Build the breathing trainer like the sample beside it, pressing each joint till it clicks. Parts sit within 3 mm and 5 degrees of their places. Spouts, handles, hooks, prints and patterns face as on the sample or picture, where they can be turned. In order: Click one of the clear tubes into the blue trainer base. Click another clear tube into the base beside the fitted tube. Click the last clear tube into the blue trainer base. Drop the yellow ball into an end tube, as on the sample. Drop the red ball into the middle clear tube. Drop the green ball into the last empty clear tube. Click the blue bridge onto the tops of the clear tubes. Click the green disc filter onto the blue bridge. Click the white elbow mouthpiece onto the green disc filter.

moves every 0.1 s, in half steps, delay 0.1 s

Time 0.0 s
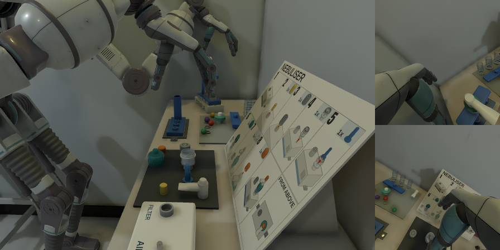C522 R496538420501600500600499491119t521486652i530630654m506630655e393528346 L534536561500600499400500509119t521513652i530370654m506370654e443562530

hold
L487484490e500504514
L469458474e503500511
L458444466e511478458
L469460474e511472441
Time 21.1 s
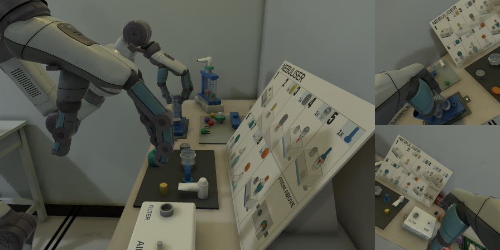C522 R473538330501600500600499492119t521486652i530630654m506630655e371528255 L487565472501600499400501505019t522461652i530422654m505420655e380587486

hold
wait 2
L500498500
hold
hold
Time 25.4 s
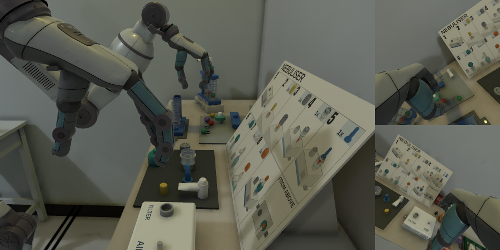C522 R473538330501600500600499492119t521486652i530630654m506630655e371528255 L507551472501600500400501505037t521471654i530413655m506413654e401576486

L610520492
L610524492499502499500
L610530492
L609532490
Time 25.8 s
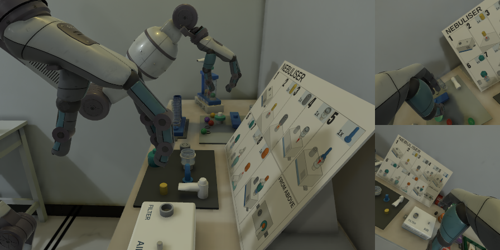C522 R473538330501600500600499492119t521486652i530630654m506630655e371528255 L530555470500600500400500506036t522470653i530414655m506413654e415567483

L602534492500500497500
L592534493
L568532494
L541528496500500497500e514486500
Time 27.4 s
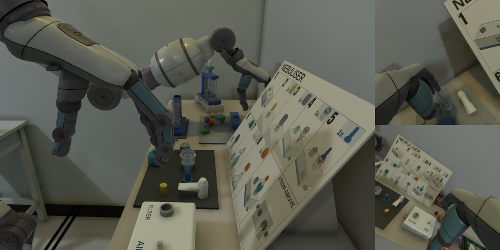C522 R473538330501600500600499492119t521486652i530630654m506630655e371528255 L557573468500600499400500505035t522470653i530414655m506414654e426557479

L500514500t500498500i500501500m500502500
Lt500497500i500503500m500501500
L500500500t500501500i500499500m500501500
Lt500498500i500503500m500504500
Lt500497500i500505500
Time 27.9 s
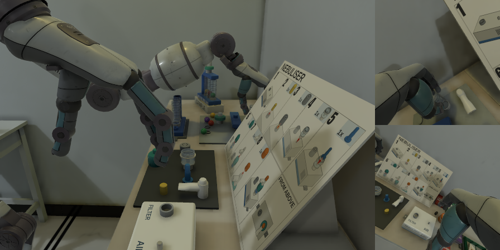C522 R473538330501600500600499492119t521486652i530630654m506630655e371528255 L557575468500600499400500505029t522467653i530418654m506415654e425559479

Li500504500m500505500
Lt500497500i500504500m500505500
Lt500497499i500502499m500501499
Lt500490497i500506498m500501499
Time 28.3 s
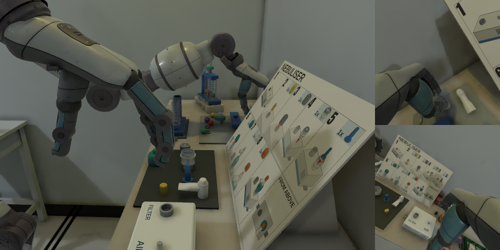C522 R473538330501600500600499492119t521486652i530630654m506630655e371528255 L557576468500600499400500505024t522465653i530421655m506420655e425559479

Lt501484495i500509497m500503498
Lt501485496
L500492500t501486496i499510497m500506498
L500476500
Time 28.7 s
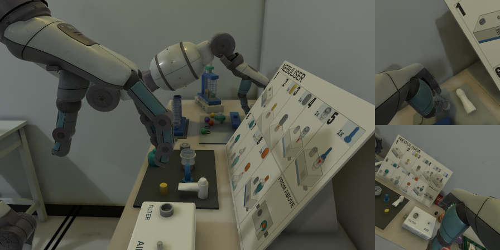C522 R473538330501600500600499492119t521486652i530630654m506630655e371528255 L557576468500600499400500505021t522462652i530423654m506420654e425559479

L493452499t501486496
L480430497m501506498
L456424496
L429432491t501484496i500511497
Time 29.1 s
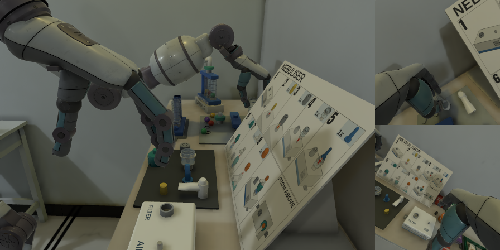C522 R473538330501600500600499492119t521486652i530630654m506630655e371528255 L555567468501600499400501505020t522462652i530423654m505420654e426557480

L408456490t501482495i500512496m500507498
L398476489t502479494i500514496
L393492489t502478493i499514495m500508497
L391504487t502477493i499515495m501510497
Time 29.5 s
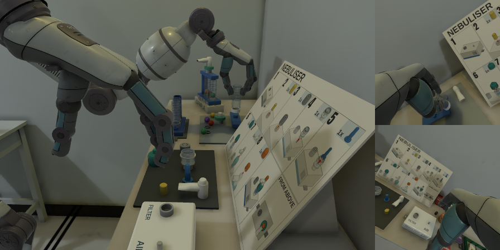C522 R473538330501600500600499492119t521486652i530630654m506630655e371528255 L538556466502600499400502505020t522462652i530423654m505420654e418564482

L393510489
L393514489
L391516490
L391520490
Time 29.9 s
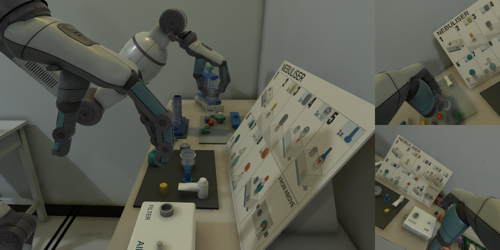C522 R473538330501600500600499492119t521486652i530630654m506630655e371528255 L515557463502600499400502505019t522462653i530424654m506420655e404575484

L397522493
L404526497
L424526503e436530501
L449526508
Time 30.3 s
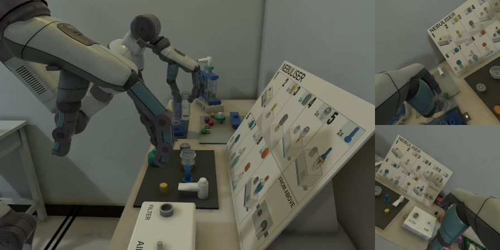C522 R473538330501600500600499492119t521486652i530630654m506630655e371528255 L494561462502600499400502505019t522462653i530424654m506420655e388584485

L473520507
Lt501483495i500511497m501507497
Lt501485496i500510497
hold
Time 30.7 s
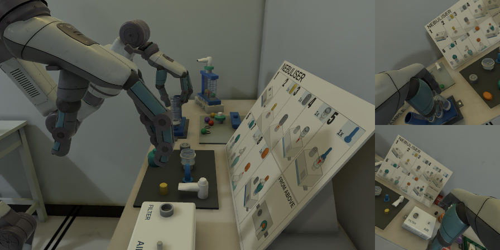C522 R473538330501600500600499492119t521486652i530630654m506630655e371528255 L487565463501600499400501505019t522462653i530424654m506420655e380587486

Lm500507497
L500504506
L499514513503500497500
L497520514504500496500
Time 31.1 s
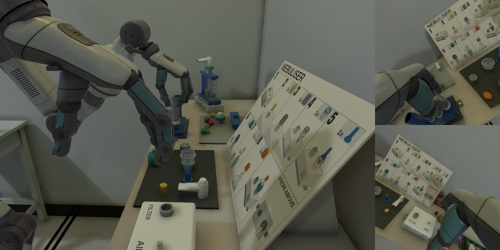C522 R473538330501600500600499492119t521486652i530630654m506630655e371528255 L487565463500600499400500505020t522463653i530424654m506421654e381587486

L497520508
L500516503
L500514500
L500514500
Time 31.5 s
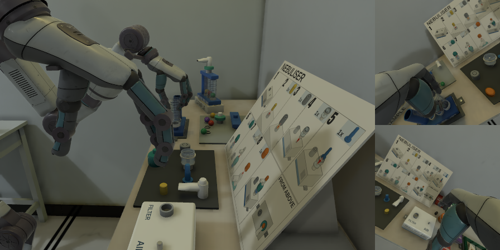C522 R473538330501600500600499492119t521486652i530630654m506630655e371528255 L486569465502600501400502505020t522463653i530424654m506421654e376588487

L500516500
L500520500
L500522500
L500528500t501482495i499510497
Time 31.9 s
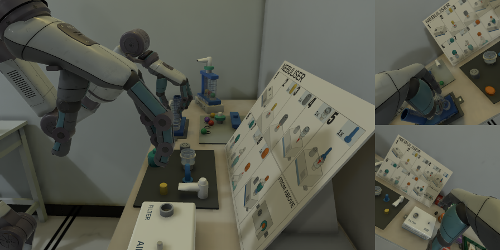C522 R473538330501600500600499492119t521486652i530630654m506630655e371528255 L486572465502600501400502505020t522462653i530424654m506421654e374588487

L501538501t501480494i499512496m501508497
L501540501t502478493i499514496
L501538501t502477492i499515495
hold
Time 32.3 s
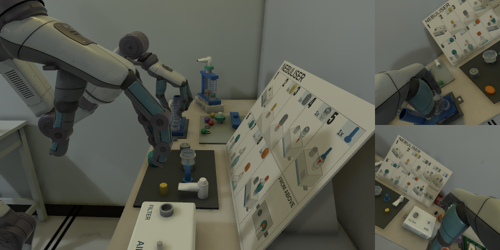C522 R472538329501600500600499492119t521486652i530630654m506630655e371528255 L486573465504600501400504505019t522462652i530425654m506421653e373589487

hold
hold
L500520503t501488497i500507498m500504499
L500506503t500500501i500499500m500500501
L501504501t500501500m500499500
